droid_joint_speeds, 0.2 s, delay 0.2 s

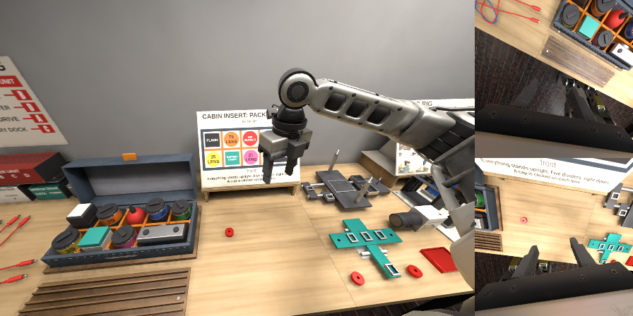R joints 91 59 -75 117 97 -104 52, 382 -238 240, 1 0 -100, 12 -99 0, 62. L joints 89 81 -65 120 102 -110 42, 330 350 273, 0 0 -100, 0 -100 0, 62. Torso joints 466. Base. Head -20 34. Camera 123 -31 507, 77 -28 -57, -34 -94 0

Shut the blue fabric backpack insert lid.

[0.05, 0.63, 0.18, 0.08, 0.12, -0.18, -0.33, 0.44, 0.00, 0.00, 0.00, -0.01, 0.00, 0.00, -0.01, 0.44, 0.000, 0.000, 0.000, 0.00, 0.00, 0.00]
